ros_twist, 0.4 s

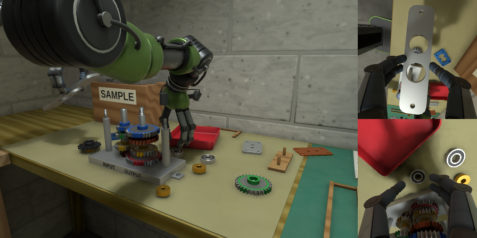R 538 -113 50, 0 0 -100, -32 -95 0, 49, tips 0 -34 145, 12 32 146, -12 32 146. L 432 176 189, -2 -4 -100, 98 17 -3, 47, tips 0 32 145, 12 -30 146, -12 -34 146. Base. Camera -14 -484 286, 81 53 -26, 54 -84 -2

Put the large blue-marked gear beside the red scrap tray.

right_twist: {linear: {x: -0.044, y: 0.011, z: 0.118}, angular: {x: 0.00, y: -0.01, z: -0.20}}
right_gripper: {position: 0.091}
right_thumb: {thumb_x: 0.000, thumb_y: -0.059, thumb_z: 0.000}
right_index: {index_x: 0.000, index_y: 0.056, index_z: 0.000}
right_middle: {middle_x: 0.000, middle_y: 0.055, middle_z: 0.000}
left_twist: {linear: {x: 0.000, y: 0.000, z: 0.000}, angular: {x: 0.00, y: 0.00, z: 0.00}}
left_gripper: {position: 0.032}
left_thumb: {thumb_x: 0.000, thumb_y: 0.000, thumb_z: 0.000}
left_index: {index_x: 0.000, index_y: 0.000, index_z: 0.000}
left_middle: {middle_x: 0.000, middle_y: 0.000, middle_z: 0.000}
cmd_vel: {linear: {x: 0.000, y: 0.000}, angular: {z: 0.000}}
